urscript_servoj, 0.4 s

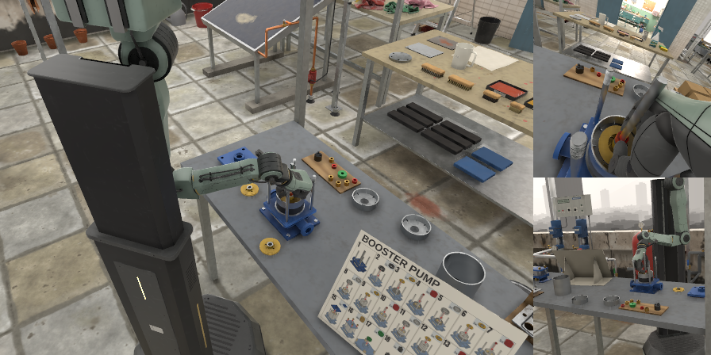R joints 72 -13 119 25 -78 -16, 304 -303 119, 18 20 -96, 65 -76 -4, 7, tips 23 38 128, 24 73 130, 8 54 76, -14 52 67. Torso joints 822. Base. Camera -666 -529 1049, 72 23 -65, 31 -95 0
servoj([1.2496, -0.2303, 2.0796, 0.4365, -1.3536, -0.2826])
rq_move(240)
set_thumb([0.023, 0.038, 0.128])
set_index([0.024, 0.073, 0.130])
set_middle([0.008, 0.054, 0.076])
set_ring([-0.014, 0.052, 0.067])
set_torso([0.822])
set_base([0.000, 0.000, 0.0000])

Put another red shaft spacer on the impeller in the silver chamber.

servoj([1.2490, -0.2311, 2.0757, 0.4348, -1.3470, -0.2850])
rq_move(234)
set_thumb([0.023, 0.036, 0.128])
set_index([0.024, 0.075, 0.131])
set_middle([0.008, 0.053, 0.077])
set_base([0.000, 0.000, -0.0002])
